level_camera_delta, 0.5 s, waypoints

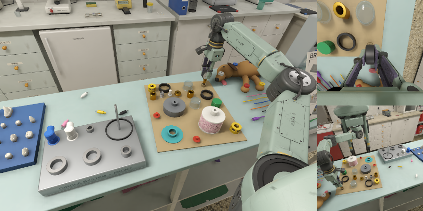R 268 476 738, 0 100 0, -18 0 98, 19. Base. Camera 558, 4 69 72, 100 -5 0

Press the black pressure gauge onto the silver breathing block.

R444458460500499500491 B500500500
